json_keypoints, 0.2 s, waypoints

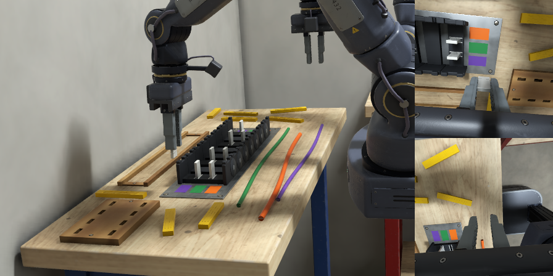R 297 -360 172, 0 -1 -100, -100 2 0, 20. L 492 226 105, 4 3 -100, 1 100 3, 19. Base. Camera 42 1360 421, 31 -92 -25, -95 -30 -8
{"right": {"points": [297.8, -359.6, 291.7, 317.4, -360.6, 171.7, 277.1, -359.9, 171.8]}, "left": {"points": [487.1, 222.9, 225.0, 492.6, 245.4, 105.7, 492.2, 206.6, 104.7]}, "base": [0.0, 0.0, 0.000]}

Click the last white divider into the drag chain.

{"right": {"points": [297.7, -359.6, 291.9, 317.4, -360.5, 171.9, 277.1, -359.9, 172.0]}, "left": {"points": [477.5, 161.7, 225.3, 483.7, 174.5, 105.8, 483.5, 154.5, 105.3]}, "base": [-0.2, 0.2, 0.000]}
